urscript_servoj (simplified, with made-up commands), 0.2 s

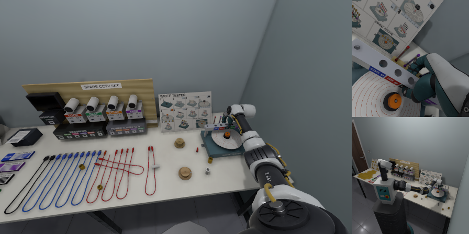R joints 33 47 53 44 -58 -8, 502 -654 140, 1 1 -100, 94 -34 0, 31, tips 15 24 124, 24 69 125, 7 69 125, -10 42 56, -22 41 51. Torso joints 423. Base. Camera 71 -46 738, 70 -35 -62, -45 -89 0
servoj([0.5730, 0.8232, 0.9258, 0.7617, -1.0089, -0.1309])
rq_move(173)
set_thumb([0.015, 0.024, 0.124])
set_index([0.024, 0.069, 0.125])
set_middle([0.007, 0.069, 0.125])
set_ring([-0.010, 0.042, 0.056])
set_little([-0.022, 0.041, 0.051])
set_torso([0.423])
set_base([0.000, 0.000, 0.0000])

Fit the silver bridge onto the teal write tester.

servoj([0.5775, 0.8213, 0.9196, 0.7606, -1.0091, -0.1350])
rq_move(169)
set_thumb([0.015, 0.022, 0.124])
set_index([0.024, 0.071, 0.125])
set_middle([0.007, 0.071, 0.125])
set_ring([-0.010, 0.042, 0.057])
set_little([-0.021, 0.041, 0.051])
set_base([0.000, 0.000, -0.0001])
